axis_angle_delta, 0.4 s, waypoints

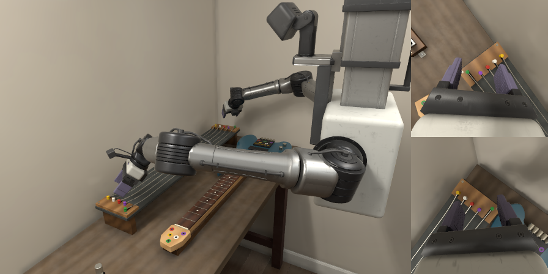R 628 -617 1070, 43 -51 -74, -76 -65 0, 66. L 709 237 1069, 52 42 -74, 62 -78 0, 66. Base. Camera 41 924 1619, 40 -83 -39, -91 -42 -4

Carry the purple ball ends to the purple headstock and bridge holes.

right position: 1.0 0.4 -6.5; gripper: 2.6
left position: 1.2 -0.8 -6.4; gripper: 2.6
base: 0.0 0.0 0.0
